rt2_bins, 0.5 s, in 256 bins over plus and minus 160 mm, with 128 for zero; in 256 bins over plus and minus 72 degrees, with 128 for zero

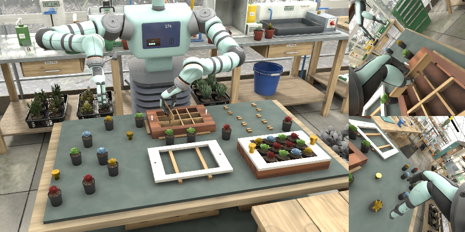R 498 -303 174, 0 0 -100, 100 0 0, 81, tips 13 -10 103, 18 89 104, 3 90 105. L 499 -48 87, -1 1 -100, 0 100 1, 1, tips 13 -31 104, 17 -45 105, 4 -44 105. Base. Camera 1616 -262 699, -85 18 -49, 21 98 0

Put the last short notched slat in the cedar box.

0 128 128 128 128 128 128 0 128 128 128 128 128 128 128 128 128 128 128 122 128 128 128 255 128 128 128 128 128 128 128 128 128 128 128 128
